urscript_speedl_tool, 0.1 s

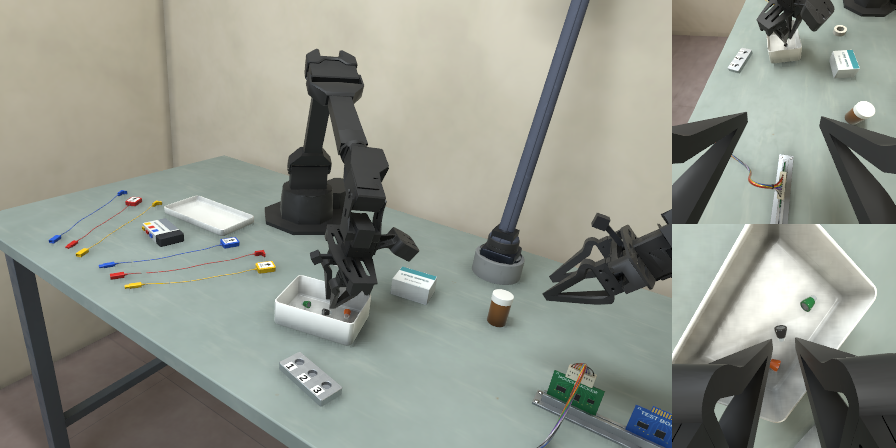R 32 452 697, -16 98 15, -29 -19 94, 21. L 316 309 541, -63 72 29, 50 9 86, 66. Camera 1290, 3 41 91, 100 -8 0

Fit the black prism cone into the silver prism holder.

speedl(in_tool([-0.005, -0.009, 0.046, 0.02, 0.01, -0.02]), a=5) # right
rq_move(175) # right
speedl(in_tool([0.000, 0.000, 0.000, 0.00, 0.00, 0.00]), a=5) # left
rq_move(0) # left
